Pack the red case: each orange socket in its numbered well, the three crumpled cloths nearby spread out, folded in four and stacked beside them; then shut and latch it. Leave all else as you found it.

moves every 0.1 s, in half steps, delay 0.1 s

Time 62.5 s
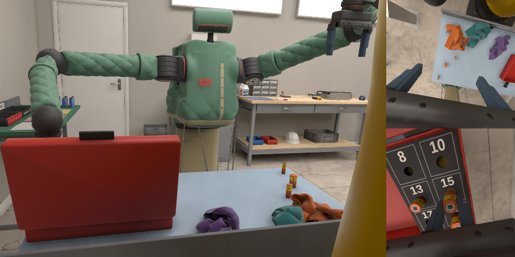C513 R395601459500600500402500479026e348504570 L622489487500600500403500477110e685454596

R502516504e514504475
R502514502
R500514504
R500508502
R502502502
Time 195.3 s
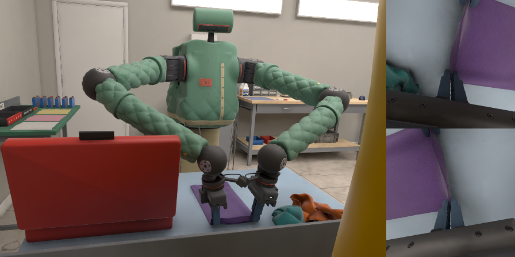C513 R524622455512599512521509403005e418519512 L556622462485599506479491597004e646530549

hold
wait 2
R499492506 L499492508
R499486512498500500500 L499486512498500500500
R498478520496500500500 L498478520496500500500
R496472528496500500500e494488501 L496472528496500500500
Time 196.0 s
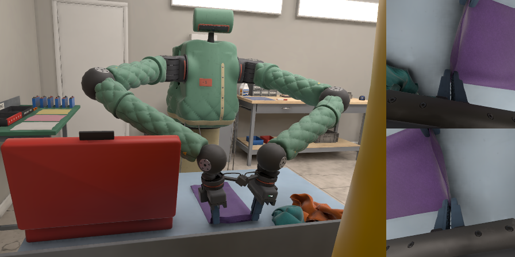C513 R523620457512599511521508403005e416518513 L555620464485599505479492597004e648529550

R495464534496500500500 L495464534496500500500e506486501
R495458540494500499500 L495458540496500500500
R492454543494500499500 L492452541494500499500
R492456545494500499500 L490456545494500499500
R492454543494500499500 L492456543494500497500
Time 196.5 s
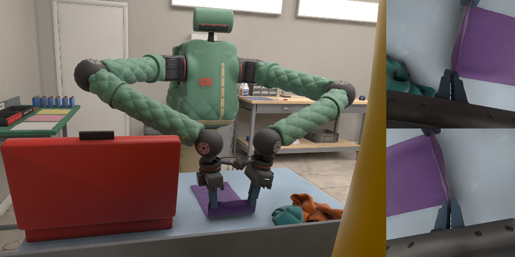C513 R521609467513599505521502402005e407510516 L553609474486599500479497598004e655522553

R494458546494500499500 L492458545494500497500e512478505
R492462549492500497500 L490462549492500499500e512478505
R491466551490500497500 L489466551488500499500
R489472553488500497500e475488514 L489472553488500497500
R489476555486500497500 L489476555486500497500
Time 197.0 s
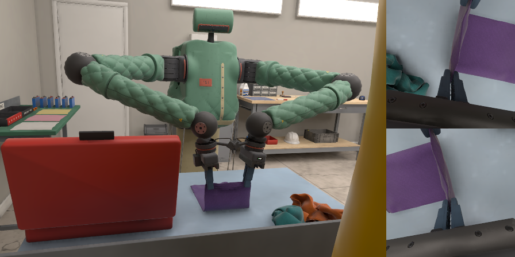C513 R519601478515599498521495402005e397505522 L550601485487599492478505597004e661514556

R489482555486500497500 L489480555486500497500
R489488557486500499500 L489488557486500497500
R491494555486500499500 L489494555486500497500
R491502553486500497500 L489502553486500497500
R489510551486500497500e485512511 L489512551488500497500
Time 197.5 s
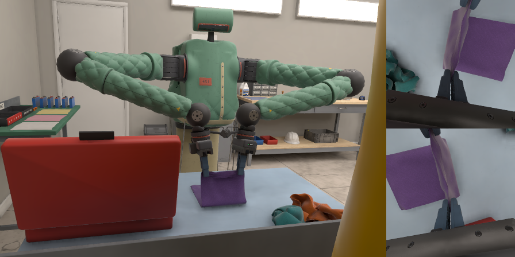C513 R516598493517597485520481404005e388505527 L547598500490597479479519596004e665513559

R489516551488500497500e487514509 L489518551488500497500e500518500
R491522551488498497500e489520509 L491522551488500499500e496520500
R492522549488498497500 L492520549488500499500e498516500
R492524549488500499500 L492524549488500497500e494524497
R492524545490500499500 L490522543488502497500
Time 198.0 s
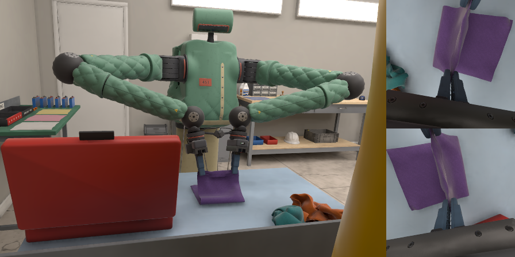C513 R513603506520594474520470407004e383509531 L544603513492595468479530593004e665517559

R493524539492500499500 L493526539492500497500
R493526534494500499500 L495528536494500499500
R495528532494500499500 L495528530
R495528530 L496528528496500500500
R496526528498500500500 L496526528
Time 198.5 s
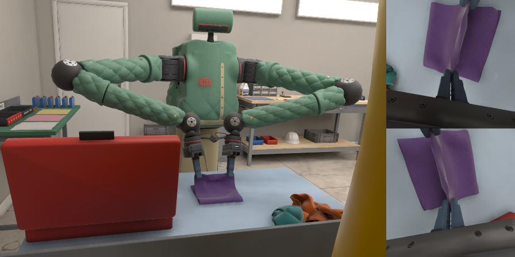C513 R510612516520593468520464409004e382516532 L541612523494592462480536591004e664524559

R496526528498500500500 L496526528
R496522524 L496522524498500500500e490518497
R498516518498500498500 L496516518
R499512512 L497512514498500500500
R499506508498500500500 L499508510
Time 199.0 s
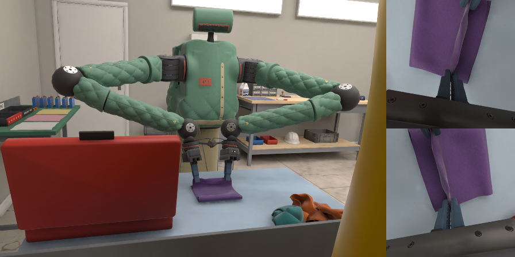C513 R509618521521592467519463409004e381521533 L540618528494592461480537591004e663529559

hold
R502498504
hold
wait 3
R500498502 L500498502
R498498502 L498498502
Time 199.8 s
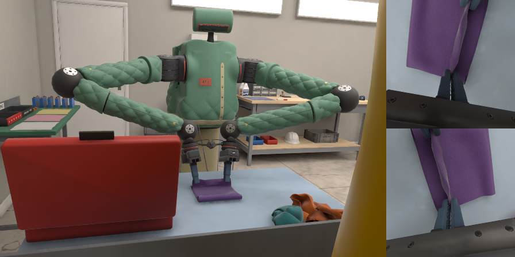C513 R509619522521592467519463409004e381522533 L540619529494592461480537591004e662530559

hold
hold
R502498502
hold
R502498502498500500520 L502498502498500500520
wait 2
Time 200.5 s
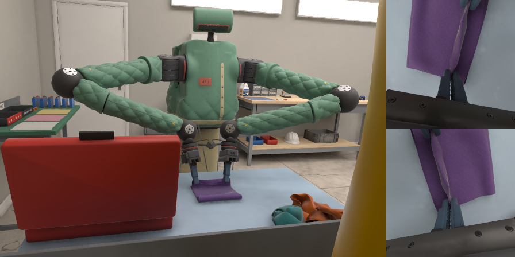C513 R509619522521592466519462409016e381522534 L540619529494592461480538590024e662530559

hold
hold
hold
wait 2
R502494504 L502494504
R499490506502500500500 L501490506502500500500
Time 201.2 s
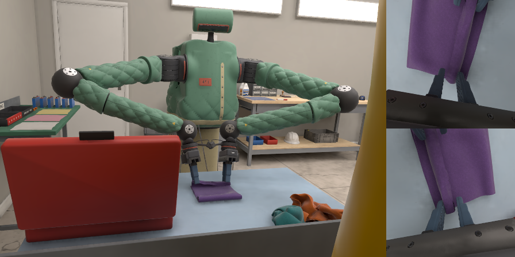C513 R509619522521592466519462410024e381522534 L540619529494592460480538590024e662530559

R499484510504500502500 L499486510
R499480512504500502500e503482494 L499482514504500500500
R501478514506498501500 L501478514508500501500
R501476514512498503500 L501474512512500503500
R499474512518500506500 L499474510518500504500
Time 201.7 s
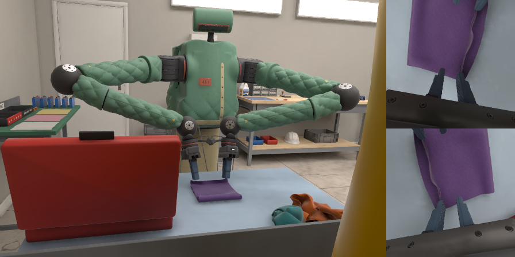C513 R508614525520594472521468408024e380518534 L539614531493594466480532593024e663527559

R499474506524500506500 L499476506524500504500
R500476504528500506500 L502478504528500506500
R502478504528500506500 L502478504526500506500e508482503
R502482504522500504500 L502482504520500506500e502486500
R502488504514500501500 L500486502514500503500
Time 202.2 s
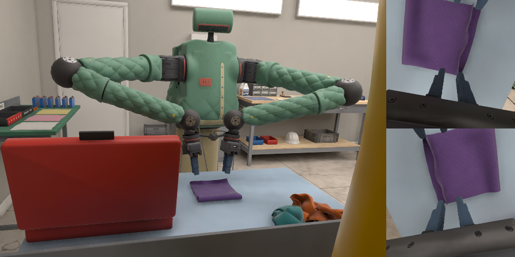C513 R508609525515599494521491403024e381511532 L539609532489599487479510597024e665521560

hold
R502496502
hold
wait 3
L502498502
hold
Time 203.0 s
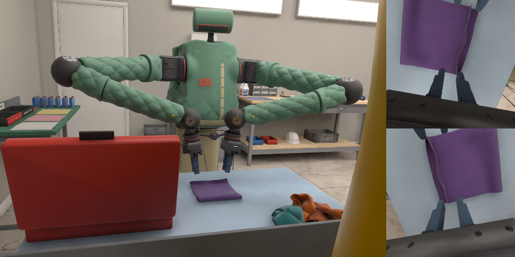C513 R508608525515599496521493403024e382511532 L539608532488599490479507597024e665521560

hold
R502502496502500502520 L504504496502500500520
R505508488502500504500e520496484 L507510491504500500500
R508516479504500504500 L508518481506502499500
R509522471505500507500 L510522473508502499500
R506528474505502507500 L510528473508500499500
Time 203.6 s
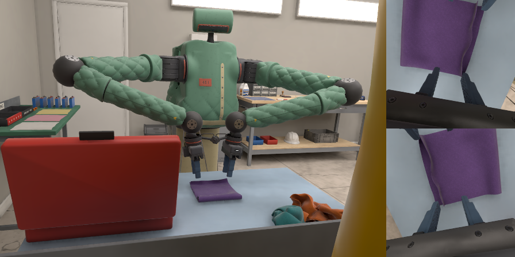C513 R509612521512599500521497402044e386511529 L541612528489599495479503598044e664523559

R506530480504500504500 L508528481
R503530492504500502500 L503528494502500500500
R502526504 L500526504
R499518512 L499520512
R498510518 L498512518
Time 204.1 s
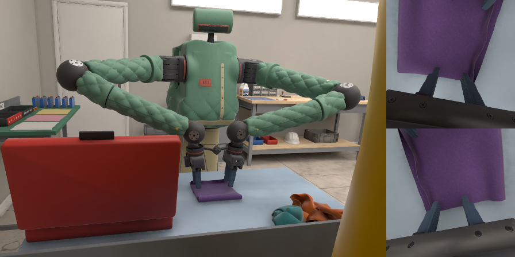C513 R509620519510599502521500402044e389515527 L541620526489599498479500598044e663528559

R498504520 L498504520
R498500520e506502497 L498500520e494502497
R499500516 L499500516
R499498512 L499498512
hold
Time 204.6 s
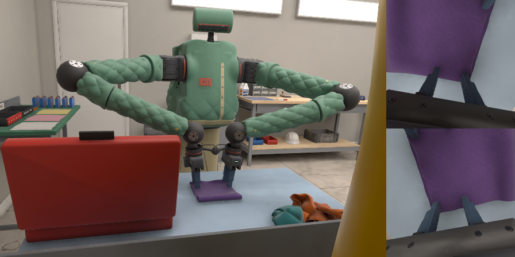C513 R509621523510599502521500402044e388515527 L541621530489599498479500598044e663528559

hold
hold
hold
L500498502
hold
L500496502
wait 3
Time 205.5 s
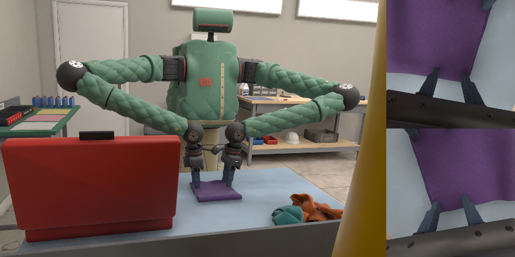C513 R509621523510599502521500402044e388515527 L540621530489599498479500598044e663528559

R502500502
R502502502 L502500502
R500504504 L502504502
R500504504 L502506504
R502506502 L500508504500498498500
R502506502 L500506502
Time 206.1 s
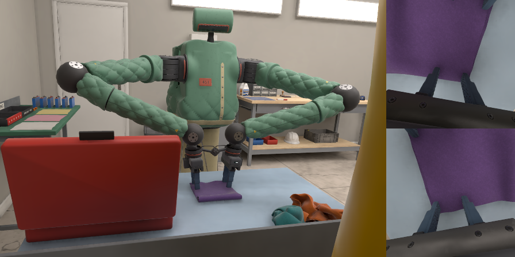C513 R509623523510599502521500402044e389516527 L541623530490599498479500598044e663529559

R502504502 L502504502
R502502502 L502502502
hold
hold
R502504502 L502502502
L502504502
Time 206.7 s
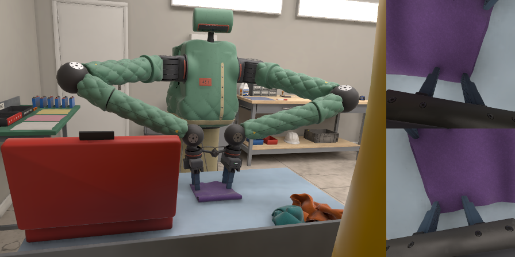C513 R509623523510600502521500402044e389516527 L540623530490599498478500598044e662529559

R502504502500500500500
hold
hold
R502504502500500500495 L502504502500500500495
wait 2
R502504504502500500495 L502504502498500500495
hold
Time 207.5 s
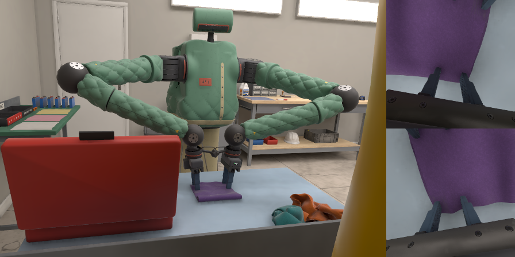C513 R509623523510600502521499402035e389516527 L541623530490599498478500598035e662530559

R502504504500500500495 L502504504500500500495
hold
R502504504502500500495 L502504502500500500495
hold
R502504502500500500495 L502504502498500500495
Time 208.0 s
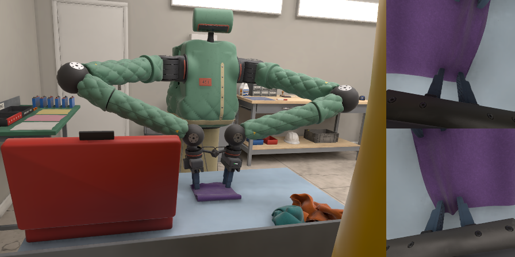C513 R509623523510600502521500402026e389516527 L540623530490599499478499598026e662530559

hold
R500504504500500500495 L502504502500500500495
hold
R502504504502500500495 L502504500498500500495
hold
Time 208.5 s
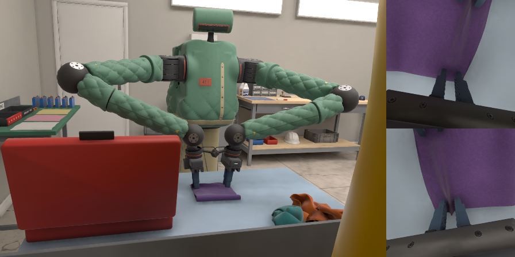C513 R509623523510600501521499402013e389516527 L541623530490599498478499598013e662530559

R500504502500500500496 L502504502500500500496
hold
R502504504500500500497 L502504502500500500497
hold
R502504502500500500497 L502504502498500500497
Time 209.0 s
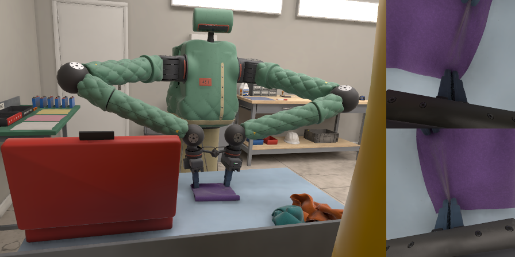C513 R509623523510600501521499402003e389517527 L541623530490599498478499598003e662530559

hold
hold
R500504504500500500505
hold
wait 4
R502504502502500500540 L502494502
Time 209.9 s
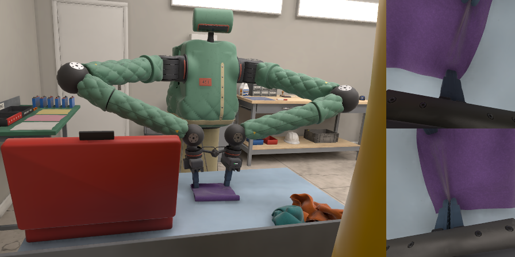C513 R509623523510600501521499402003e389517527 L541623530490599498478500598000e662530559

R502504502502500500540 L502484502
R502504504500500500521 L504472502
L504464502
L504462502e504476498
L506466505
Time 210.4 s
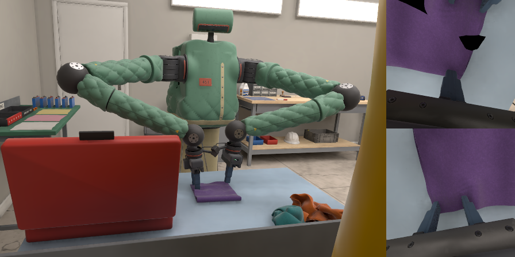C513 R509623523510600501521499402044e389517527 L541618530490599498478500598000e664525559

L504478504
hold
hold
hold
R500498502 L506494503
